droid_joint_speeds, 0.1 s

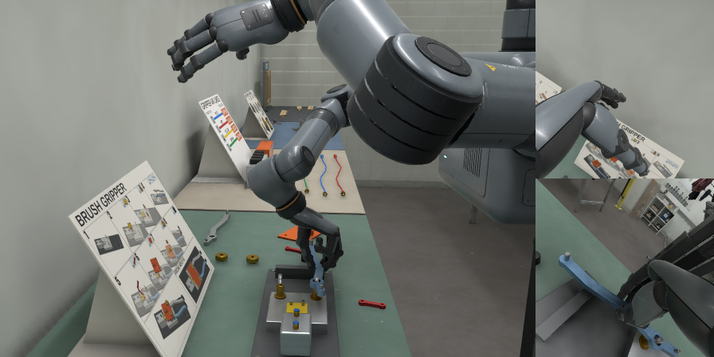R joints 54 64 -73 123 103 -96 -118, 344 -192 70, -1 -2 -100, -99 -13 1, 10, tips 16 33 123, 25 60 125, 6 60 124, -14 43 56. L joints 77 57 -33 119 -127 89 -54, 540 2 500, 49 -68 -55, -80 -60 4, 96, tips 17 13 122, 29 -106 123, 6 -107 125, -18 -107 121. Torso joints 685. Base. Camera 444 855 505, 1 -97 -23, -100 -1 0

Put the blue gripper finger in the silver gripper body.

[-0.02, -0.03, -0.02, -0.03, -0.03, 0.01, -0.01, 1.00, 0.000, 0.000, 0.000, 0.000, 0.000, 0.000, 0.000, 0.000, 0.000, 0.000, 0.000, 0.000, 0.00, 0.00, 0.00, 0.00, 0.00, 0.00, 0.00, 0.00, 0.000, 0.000, 0.000, 0.000, 0.000, 0.000, 0.000, 0.000, 0.000, 0.000, 0.000, 0.000, 0.000, 0.000, 0.000, 0.00]
